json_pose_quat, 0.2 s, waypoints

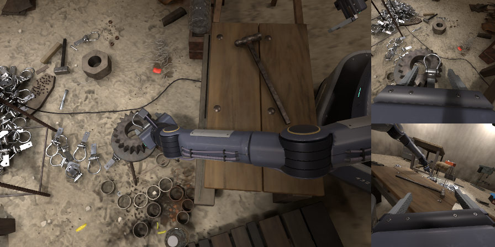R 381 -117 447, 53 84 -7, 79 -47 39, 110. L 732 448 322, 66 -22 -72, -32 -95 0, 76. Camera 428 639 1142, 22 -29 -93, -87 -48 -6
{"right": {"position": [0.381, -0.117, 0.447], "rotation": [0.203, -0.558, -0.473, -0.650], "gripper": 0.110}, "left": {"position": [0.732, 0.448, 0.322], "rotation": [0.060, 0.915, -0.151, 0.369], "gripper": 0.076}}

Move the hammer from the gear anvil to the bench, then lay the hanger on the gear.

{"left": {"position": [0.707, 0.449, 0.359], "rotation": [0.062, 0.914, -0.151, 0.370], "gripper": 0.088}}
